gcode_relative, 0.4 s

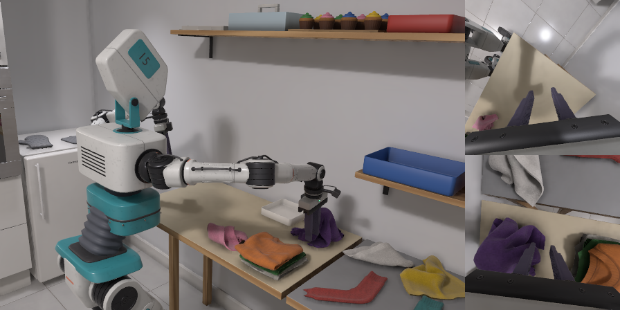R 529 -514 831, 12 0 -99, -99 -3 -12, 39. L 411 219 989, 14 -14 -98, 72 69 0, 45. Base. Camera -644 -1196 1514, 70 66 -28, 70 -72 4

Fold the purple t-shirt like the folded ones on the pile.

T1 G91 G1 X9.1 Y1.2 Z-26.1 A0.0 B0.1 C-0.2 S37.9
